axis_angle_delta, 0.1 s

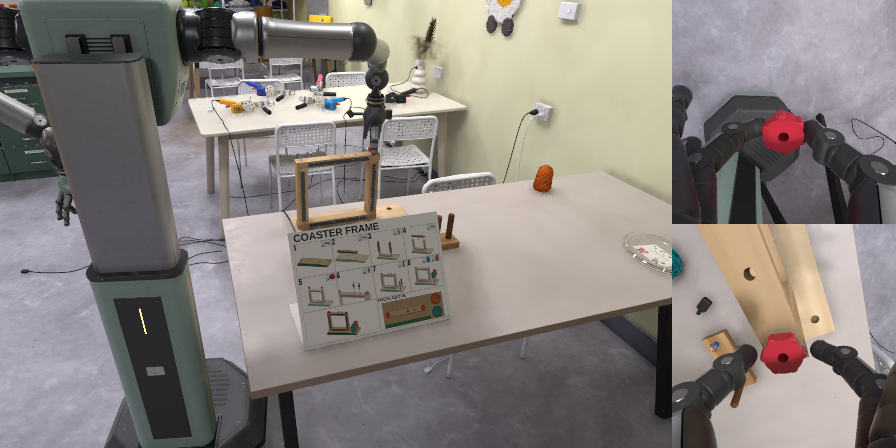R 388 -678 1043, 0 1 -100, 100 -9 0, 43, tips 0 -31 145, 23 96 135, 0 29 146, -23 96 135. L 304 296 886, 21 -2 -98, 70 -70 16, 25, tips 0 23 144, 23 -78 145, 0 -20 146, -23 -78 145. Base. Camera -1122 -410 1594, 87 -8 -49, -9 -100 1

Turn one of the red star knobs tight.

right position: 0.0 0.0 0.0; rotation: 0.00 0.00 1.00 27.5; gripper: 4.4; thumb: 0.0 -0.1 0.0; index: 0.0 0.3 -0.2; middle: 0.0 0.0 0.0; ring: 0.0 0.4 -0.4
left position: 0.0 0.0 0.0; rotation: -0.97 -0.18 0.15 0.1; gripper: 1.1; thumb: 0.0 -0.7 -0.2; index: 0.0 -0.1 0.0; middle: 0.0 1.2 -0.4; ring: 0.0 0.0 0.0
base: 0.0 0.0 0.0
